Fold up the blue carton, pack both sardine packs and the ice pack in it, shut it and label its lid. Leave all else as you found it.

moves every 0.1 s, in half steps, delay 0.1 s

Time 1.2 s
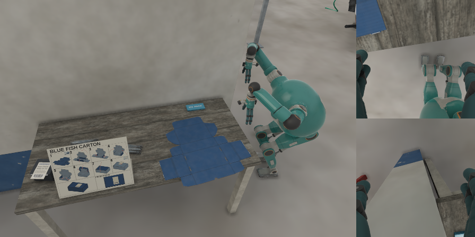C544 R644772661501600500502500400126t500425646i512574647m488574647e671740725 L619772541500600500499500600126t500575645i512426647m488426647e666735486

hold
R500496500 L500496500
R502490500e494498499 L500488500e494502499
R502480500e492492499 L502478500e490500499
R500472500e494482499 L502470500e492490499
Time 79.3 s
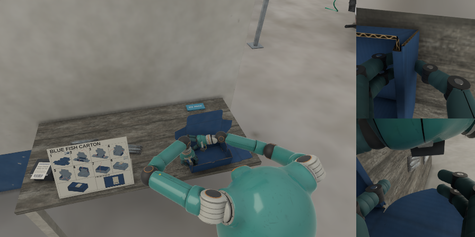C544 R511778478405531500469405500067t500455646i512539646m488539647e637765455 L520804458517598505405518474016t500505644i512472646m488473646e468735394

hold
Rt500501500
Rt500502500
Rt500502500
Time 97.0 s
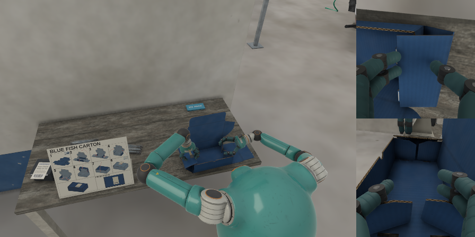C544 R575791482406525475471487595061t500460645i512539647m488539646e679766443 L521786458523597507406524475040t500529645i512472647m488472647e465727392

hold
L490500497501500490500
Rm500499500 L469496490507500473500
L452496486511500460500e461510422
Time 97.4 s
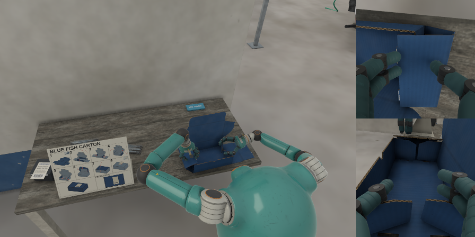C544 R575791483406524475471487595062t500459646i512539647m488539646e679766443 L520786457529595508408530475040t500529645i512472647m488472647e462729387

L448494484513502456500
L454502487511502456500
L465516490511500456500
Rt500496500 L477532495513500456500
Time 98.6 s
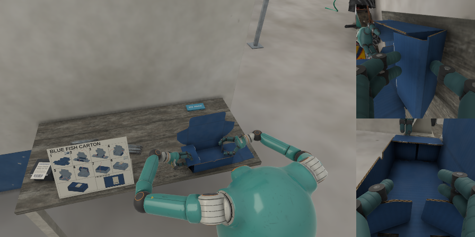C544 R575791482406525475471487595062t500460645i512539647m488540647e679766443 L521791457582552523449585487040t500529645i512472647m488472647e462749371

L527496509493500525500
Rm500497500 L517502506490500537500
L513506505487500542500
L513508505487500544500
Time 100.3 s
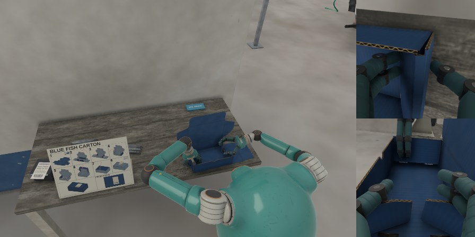C544 R575791482406525475471487595062t500460646i512539647m488539646e679766443 L527804459526596508407527475039t500529645i512472647m488472647e468734394

Li500517496
Li500516495m500505500
Li500516493
Li500515493
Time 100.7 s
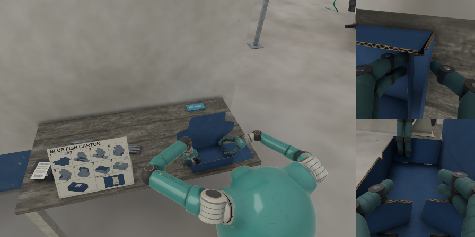C544 R575791483406525475471487595062t500460645i512539647m488539647e679766443 L527804459526596508407527475028t500529645i512487644m488481648e469734394

Li500515492
Li500515492
Li500514492
hold
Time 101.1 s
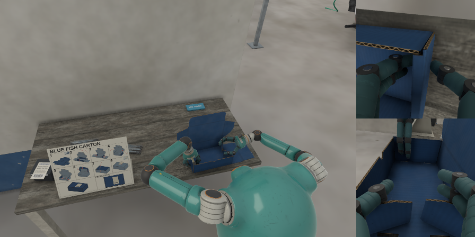C544 R575791482406525475471487595062t500460645i512539647m488539647e679766443 L527804459526596508407527475023t500529645i512497640m488481648e469734394

Rt500495501 L498500500
hold
hold
hold
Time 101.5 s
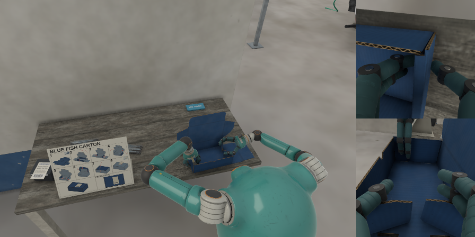C544 R575791482406525475471487595063t500459646i512539647m488539647e679766443 L527804459526596508407527475023t500529645i512497639m488481648e469734394

hold
Lt500501500i500487507m500509499
hold
Lm500508499
Lm500507499
Lt500497499i500501500m500504498
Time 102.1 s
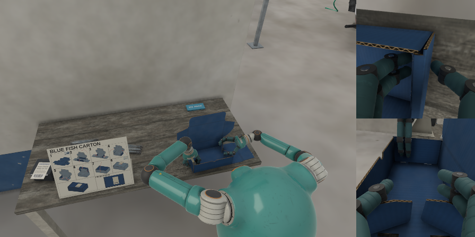C544 R575791482406525475471487595063t500459646i512539647m488539647e679766443 L527804459526596508407527475026t500530645i512486646m488488647e468734394

Rt500496500 Lt500487497i500509497m500510495
Rt500496499 Lt500478493i500515494m500516492
Lt500477492i500516493m500518491
Rm500497499 L502498502500500498500t500478492i500513495m500517493
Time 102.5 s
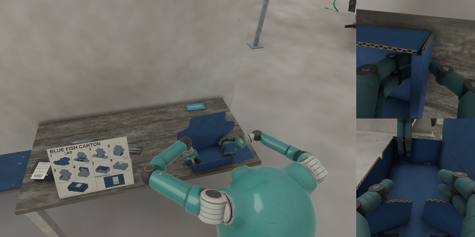C544 R575791482406525475471487595062t500460645i512539647m488539647e679766443 L526804459526596508407527475013t500523644i512493643m488494645e468734394

L502498502501500494500
Rt500496500 L502498502503500490500t500479492
L502498502505500487500m500515493
Rm500499500 L502498504504500485500
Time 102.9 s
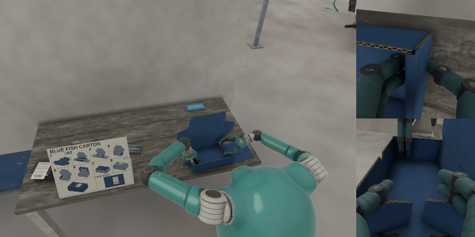C544 R575791482406525475471487595062t500460645i512539647m488538646e679766443 L526804459530595509408532475009t500522644i512495643m488496645e467735392

Rm500499501 L502498504504502485500
L504496504503500488500
Rm500499501
L506498503
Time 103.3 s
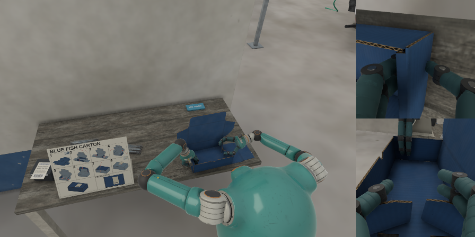C544 R575791482406525475471487595062t500460645i512539647m488539647e679766443 L526804459538592510411539476006t500520644i512497643m488498645e466736389

L506498503502500498500t500480492i500510496m500513494
Rt500496501
hold
Rt500497501
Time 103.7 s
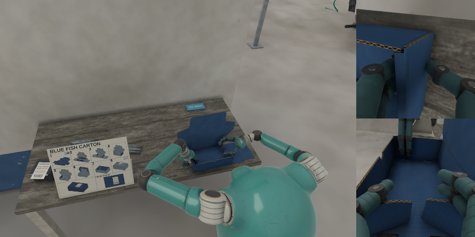C544 R575791482406525475471487595063t500459645i512539647m488540647e679766443 L526804458538592511411540476005t500520644i512497644m488498645e466736389

Rm500497500
hold
L506500503500500502500
L508502503497500510500
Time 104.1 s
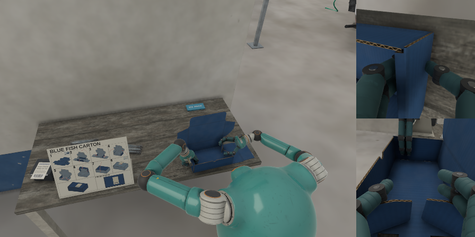C544 R575791482406525475471487595063t500459646i512539647m488540647e679766443 L526804458537592511411539476005t500520644i512497644m488498645e466736389

L508502503494500519500i500510494
Rt500498500m500497500 L508504503494500521500
L508506503495500523500
L506508503493500523500
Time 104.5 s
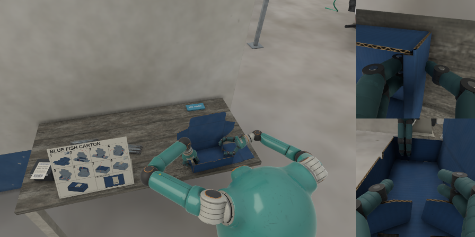C544 R575791482406525475471487595062t500460646i512539647m488539647e679766443 L526805459520598506406521474004t500520644i512498643m488499645e469734395

Rt500497500 L506510501493500523500
Rt500497500 L504510502493500523500
Rt500497499 L504512502494500519500
L502510502495500511500t500480491i500508496m500511495
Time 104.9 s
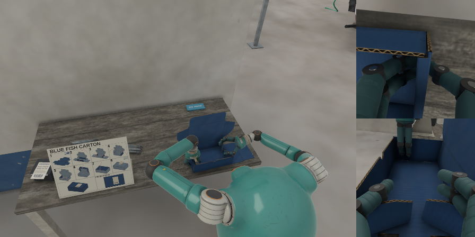C544 R575791482406525475471487595061t500461645i512539647m488539647e679766443 L526805459505600502404506474004t500520644i512499642m488500644e474732402

hold
hold
hold
Rt500495500 L502512500498500502500
Rm500498499 L502516500497500506500
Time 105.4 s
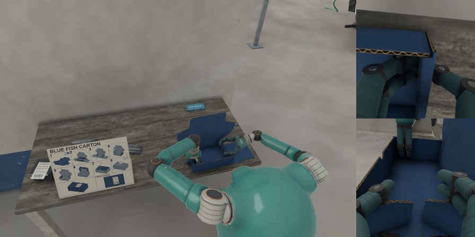C544 R575791482406525475471488595060t500461645i512539647m488538647e679766443 L526805459504600502404505474004t500520644i512499642m488499644e475732403

L502518500497500508500t500479491i500507497m500510496
L502520500497500508500
Rt500495501m500499500 L502522500497500508500
Rt500494501 L502524502497500508500t500480492i500508497m500513493
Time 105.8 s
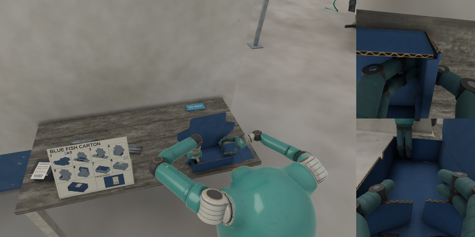C544 R575791482406525475471488595060t500461645i512539647m488538646e679766443 L526806459498600500403498474003t500520644i512499641m488499644e478732406

Rm500500501 L500524500496500504500
L500522500
L500522500
hold
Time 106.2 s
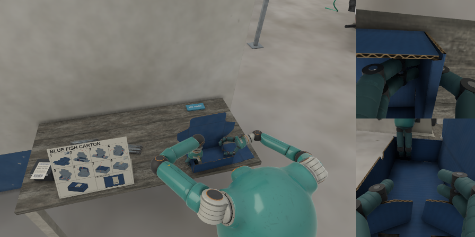C544 R575791482406525475471488595062t500460646i512539647m488539647e679766443 L526806459494600499404494474003t500520644i512499641m488500643e479732407

Rm500499500
Lt500485494i500506498m500510495
Lt500495499i500502500m500503499
Lt500501500i500499500m500499500
Lt500502500i500498500m500498500
Rt500495499 Lt500503500i500497500m500497500
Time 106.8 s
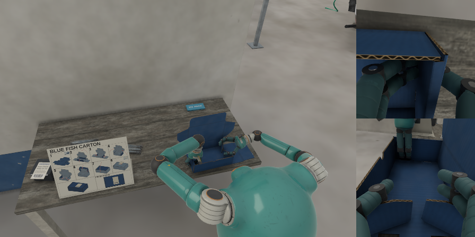C544 R575791482406525475471488595062t500460646i512539647m488539647e679767443 L526808459494600499404494474006t500522644i512498642m488499644e479733407

Rt500496499 Lt500503500i500496500m500496500
Lt500509501i500483503m500481502
Lt500507501i500482504m500480502
Lt500504501i500484504m500483502
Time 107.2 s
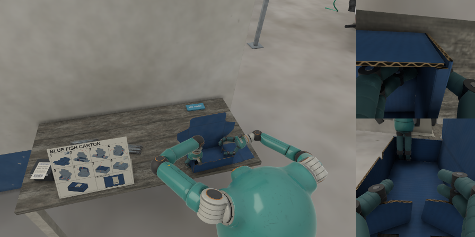C544 R575791482406525475471487595062t500460645i512539647m488539647e679766443 L526808459495600499404495474027t500529644i512486644m488485645e479733407

Lt500498501i500490503
Lt500495501i500495501m500496501
Rt500496501 L500498500
L500494500i500498500
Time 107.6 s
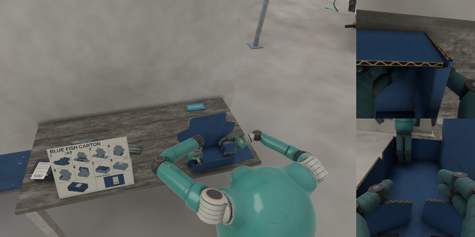C544 R575791482406525475471487595062t500460645i512539647m488539647e679766443 L526808459495600499404495474033t500526646i512477646m488476646e479733406

L502492502
L502494502
hold
L500500500
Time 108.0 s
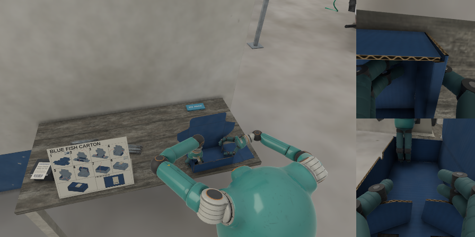C544 R575791482406525475471488595062t500459646i512539647m488539647e679766443 L526806459495600499404495474032t500525646i512476646m488476646e479732407

Rt500497500
Rm500501500
Rm500501500
hold
L498496502
Rm500499500 L492464501501500494500
L488430501503500490500e472458485
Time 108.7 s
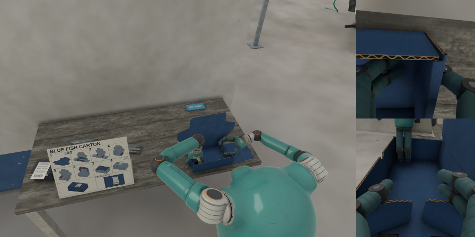C544 R575791482406525474471488595063t500459646i512539647m488539647e679766443 L526803459497600499403496474032t500525646i512476646m488476646e477730406

Rt500497499 L489414505
L487420512
L467446526
L448476534
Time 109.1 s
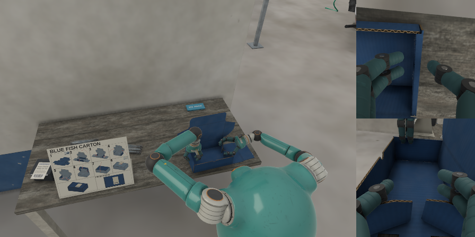C544 R575791482406525475471488595061t500460645i512539647m488539647e679766443 L523788460499600501403500474032t500525646i512476646m488476646e474721404

L461502525
L485516510
Rt500496501 L500524502
L500522502
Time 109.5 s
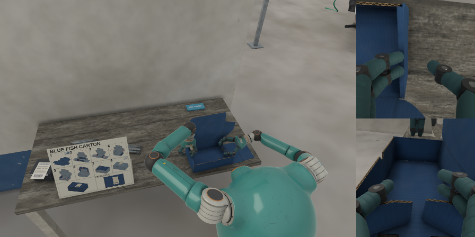C544 R575791482406525475471488595061t500460645i512539647m488539647e679766443 L516788464500600500403500474032t500525646i512476646m488476646e473722404

L498516502
L498516500m500498501
Li500498502
Lm500497502
Li500497503m500496502
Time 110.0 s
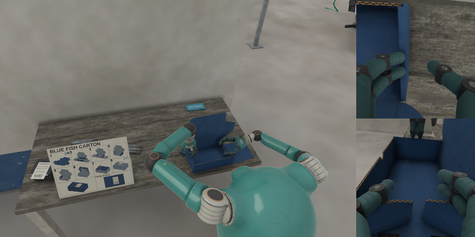C544 R575791482406525475471488595061t500460646i512539647m488539647e679766443 L517789465501600501403501474030t500525646i512478646m488478646e473722404

Rt500495500 Li500496503
R506518497500500502500t500502500i500496500m500496500 L498510500t500504500i500492503m500492502
R515488506494504501500t500510500i500489500m500489500 L508488503i500491503m500491502
R526456519486508498500t500510499i500493499m500493500 L525466505i500491502m500490501
R528442533473514497500t500520495i500486497m500485497 L554466510i500495500m500496500
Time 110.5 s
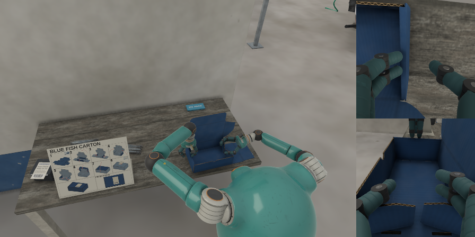C544 R579785485406525476475496597045t500469645i512531646m488532647e683764444 L520784466500600500403500474042t500529646i512469648m488469648e474721405

R527454537465518494500t500527491i500480494m500479494 L574484511i500501499m500501499
R530472537459520493500t500499501i500498501m500498501 L580504513i500503499m500503499e547500541
R539474538457518493500m500504502 L578508515i500503499e549500539
R553478536457516493500i500509503m500509503 L566524512
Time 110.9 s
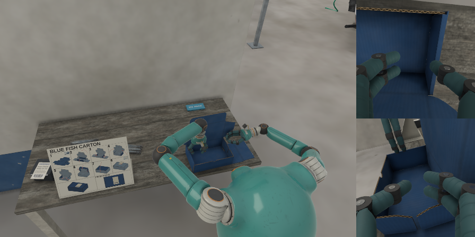C544 R585779492405524482487523596029t500477644i512523646m488524646e687758445 L535784468499600500403499474041t500529646i512471647m488471647e484720414

R558480529463514492500 L551534508500500498500m500501500
R536494514479508494500 L525526503
R508500503494502499500 L506510499
hold
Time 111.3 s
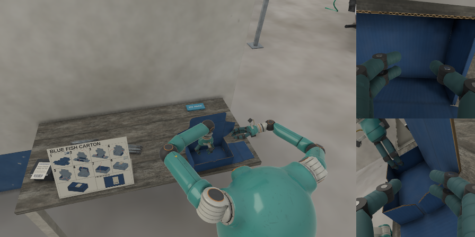C544 R592776496404524484495540591039t500471645i512528647m488527646e691753445 L542788469500600500403500474040t500529646i512472647m488472647e489723417

hold
hold
R529504505512494499500 L508536501
R554506510526486499500 L515574504
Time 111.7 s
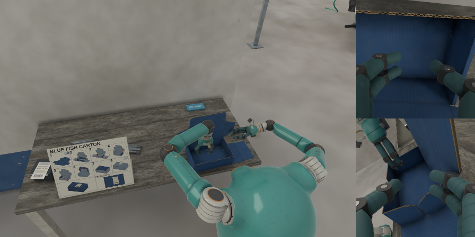C544 R594776496405525483493537593039t500471645i512528647m488527646e691753445 L543790469500600500403500474040t500529646i512472647m488472647e489724417

R549512508534482500500 L517588504
R530514502538482502500 L513578505
R522516497542480501500 L506558501
R520516498542480501500 L502534500
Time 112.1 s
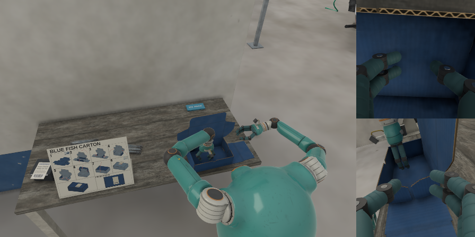C544 R603778497407530478480509598039t500471645i512528647m488527646e692753445 L546806470500600500403500474040t500529646i512472647m488472647e494733417

R520514498543480503500 L500522500
R520514498541480503500 L500520498
R522514499542480501500 L500514498
R520516500542480501500e506494499
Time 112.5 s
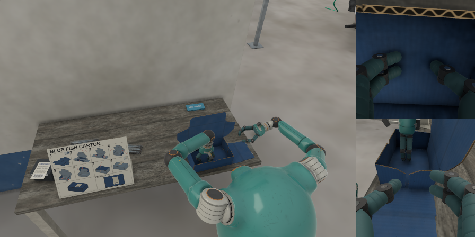C544 R607781497410536475465477591039t500471645i512528647m488527646e691754444 L546809470500600500403500474040t500529645i512472646m488472647e495735417

R520514500542480501500 Lt500499500
R520512500542482501500
R520512500541482503500
R520512500543480503500
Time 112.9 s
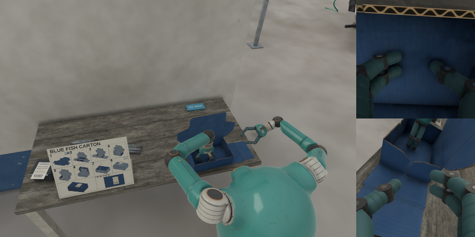C544 R612784497413543475454450573039t500471645i512528647m488527646e693753443 L546809470500600500403500474040t500530645i512472646m488472647e495735417

R520514500542480501500
R520512500542480501500 Li500499501
R520512500542480501500
R520512500543480503500 Lt500498500
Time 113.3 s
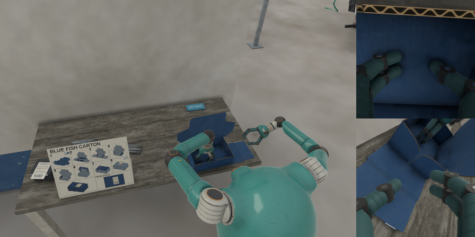C544 R617787496416550477446429546039t500471645i512528647m488527646e695754441 L546809470500600500403500474040t500530645i512472646m488472647e494735417

R520512500541480503500
R520514498542480501500
R522516497542482501500
R522520499541482503500
